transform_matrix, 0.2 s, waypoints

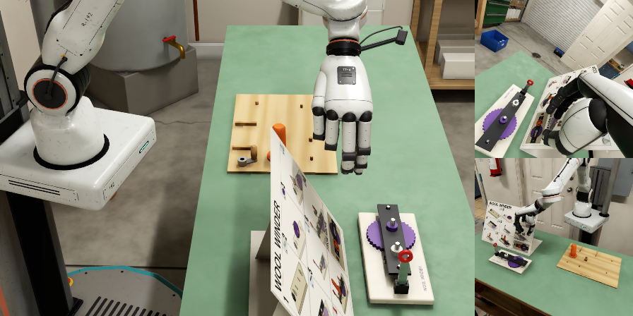R 699 4 201, 3 -11 -99, 27 -96 11, 32, tips 21 40 176, 33 93 178, 9 93 178, -14 57 93, -31 55 85. Base. Camera 880 -1083 981, -29 76 -58, 94 34 -2
matrix: 0.963 0.267 0.032 0.699 0.269 -0.958 -0.105 0.004 0.003 0.110 -0.994 0.201; gripper: 0.032; thumb: 0.021 0.040 0.176; index: 0.033 0.093 0.178; middle: 0.009 0.093 0.178; ring: -0.014 0.057 0.093; little: -0.031 0.055 0.085
base: 0.000 0.000 0.000

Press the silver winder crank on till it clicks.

matrix: 0.958 0.285 0.015 0.656 0.285 -0.954 -0.089 0.039 -0.011 0.090 -0.996 0.200; ring: -0.014 0.058 0.093; little: -0.030 0.055 0.085
